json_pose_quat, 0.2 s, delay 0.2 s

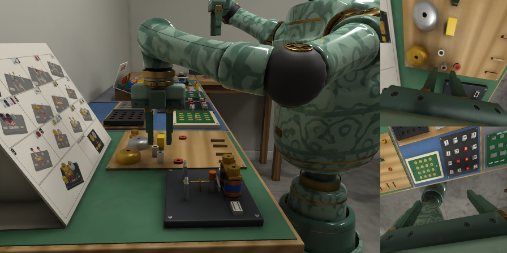R 332 -245 302, 0 0 -100, 0 -100 0, 110. L 516 251 58, -1 0 -100, -100 5 1, 29. Base. Camera 488 893 266, -6 -96 -27, -100 6 1
{"right": {"position": [0.332, -0.245, 0.302], "rotation": [0.000, 1.000, 0.000, 0.000], "gripper": 0.110}, "left": {"position": [0.516, 0.251, 0.058], "rotation": [0.002, 0.689, -0.725, -0.002], "gripper": 0.029}, "base": [0.000, 0.000, 0.000]}

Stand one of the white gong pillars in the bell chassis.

{"left": {"position": [0.516, 0.251, 0.055], "rotation": [0.001, 0.689, -0.724, 0.001]}}
